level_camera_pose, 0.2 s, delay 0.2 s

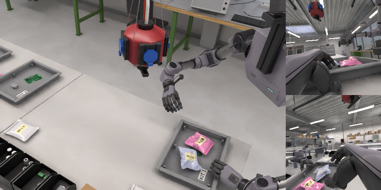R 247 967 1079, 48 59 -65, -47 -45 -76, 50, tips 15 14 125, 23 79 126, 5 79 125, -14 80 122, -35 80 109. L 439 1100 799, -24 63 74, 76 59 -25, 49, tips 15 -16 124, 24 -83 125, 5 -78 125, -14 -78 122, -36 -86 110. Base. Camera 1135, 4 64 77, 100 -6 0
R562742520548559435453455424050t500500500i500500500m500500500r500500500l500500500 L610775450476563574576559475049t500500500i500500500m500500500r500500500l500500500 B500500500

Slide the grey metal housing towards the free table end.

Rt500500499 L610775450476563574576559475057t500505500i500498500m500495500r499495500l500498499
